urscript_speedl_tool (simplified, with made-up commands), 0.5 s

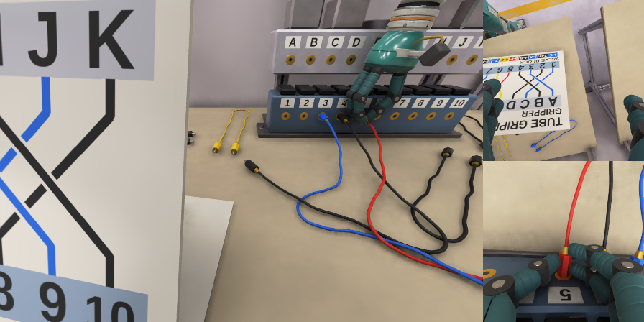R 271 137 365, -6 100 -3, -99 -7 -12, 7, tips 0 -11 144, 12 12 146, -12 12 147. L -449 -169 70, -1 100 -1, -95 -1 30, 126, tips 0 75 145, 12 -74 147, -12 -74 147. Base. Head 0 36. Camera 201, 0 58 81, 100 0 0

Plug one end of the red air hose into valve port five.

right: speedl(in_tool([-0.010, -0.002, -0.004, 0.00, 0.00, 0.00]), a=5)
right: rq_move(255)
right: set_thumb([0.000, 0.000, 0.000])
right: set_index([0.000, 0.000, 0.000])
right: set_middle([0.000, 0.000, 0.000])
left: speedl(in_tool([0.000, 0.000, 0.000, 0.00, 0.00, 0.00]), a=5)
left: rq_move(0)
left: set_thumb([0.000, 0.000, 0.000])
left: set_index([0.000, 0.000, 0.000])
left: set_middle([0.000, 0.000, 0.000])
set_base([0.000, 0.000, 0.000])
set_head([0.00, 0.00])
